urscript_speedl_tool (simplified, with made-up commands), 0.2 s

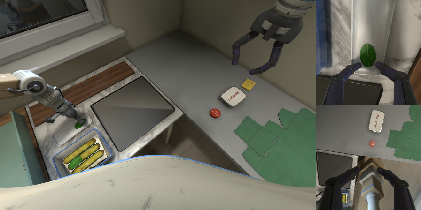R 270 274 297, 0 100 0, 73 0 -69, 41, tips 0 -29 146, 0 28 147. L -427 631 268, 0 100 0, -80 0 60, 33, tips 0 25 146, 0 -25 147. Base. Head 0 60. Camera 663, 0 87 50, 100 0 0

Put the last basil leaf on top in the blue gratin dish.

right: speedl(in_tool([0.000, 0.000, 0.000, 0.00, 0.00, 0.00]), a=5)
right: rq_move(172)
right: set_thumb([0.000, 0.000, 0.000])
right: set_index([0.000, 0.000, 0.000])
left: speedl(in_tool([-0.003, -0.001, 0.041, 0.01, 0.01, 0.04]), a=5)
left: rq_move(188)
left: set_thumb([0.000, 0.000, 0.000])
left: set_index([0.000, 0.000, 0.000])
set_base([0.000, 0.000, 0.00])
set_head([0.00, 0.00])
